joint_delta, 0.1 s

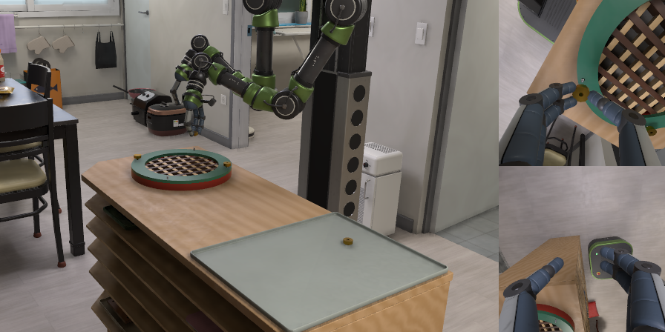R joints 66 -8 135 37 -103 132, 266 -482 980, 1 0 -100, -100 4 -1, 54, tips 0 -36 146, 12 35 146, -12 35 147. L joints -56 22 92 -40 -106 -108, 418 -165 948, -3 -2 -100, 86 51 -4, 15, tips 0 17 145, 12 -17 146, -12 -14 145. Torso joints 665. Base. Camera 1510 1632 1527, -57 -76 -32, -81 59 3

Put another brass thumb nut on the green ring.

R500500499500500500501t500500500i500499500m500500500 L501500496503506504485t500490497i500512495m500505498 B500500500
